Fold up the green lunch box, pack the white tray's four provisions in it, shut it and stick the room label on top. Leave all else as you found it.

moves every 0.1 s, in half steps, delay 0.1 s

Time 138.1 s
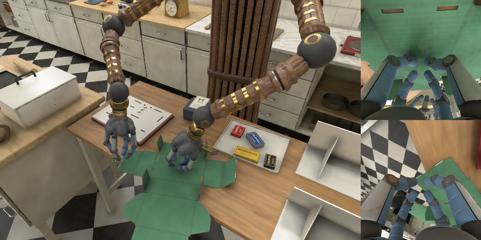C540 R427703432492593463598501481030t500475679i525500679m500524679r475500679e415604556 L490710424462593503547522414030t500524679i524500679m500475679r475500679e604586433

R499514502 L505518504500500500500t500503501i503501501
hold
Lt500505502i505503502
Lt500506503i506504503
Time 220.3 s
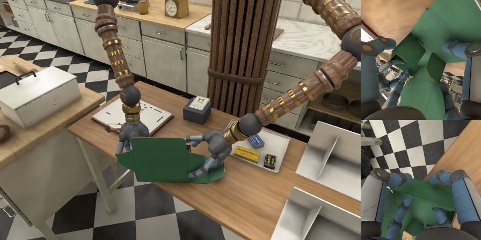C540 R446703423501591458574527561064t500459677i538500676m495542677r461500676e423561519 L507698421427569504568573490143t500578678i585500679m500415679r414500679e636581431

R498512504497502503500t500502499i498500499m505492497r503500499e490534517 Lr501499500
R498512504t500498500i502500500m505498499r498500500e489538519
R499514506498502504500t500502499i498500499m505494498r503500499e488542523 Lr502498499
R499514506498502504500t500498501i503500501m506500500r498500501e490540522
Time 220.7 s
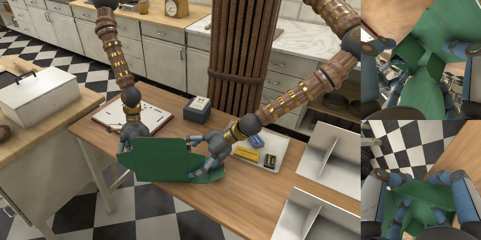C540 R447704424502591459575526560059t500459676i538500675m494538676r461500675e421565521 L507698421427569505568573490144t500578678i585500679m500415679r414500679e636580431

R501514507t500502500i498500500m506497499r502500500e490540522
R501514507t500498501i502500501m507502501r498500501e490540522
R500514509497502503500t500502499i498500499m507498499r502500499e492540523 Lr501499500
R501512507t500498500i502500500m507503501r498500500e492538523
